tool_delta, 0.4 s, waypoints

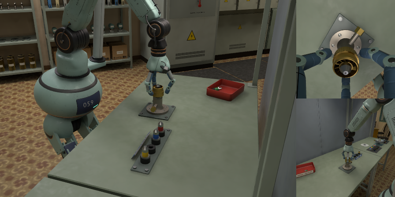R 40 444 1080, 0 100 -1, -97 0 25, 60, tips 0 -38 146, 33 19 146, -32 19 146. Base. Camera 546, 0 41 91, 100 0 0

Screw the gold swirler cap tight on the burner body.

R500500500500500452502t500499501i501500501m499500501 B500500500
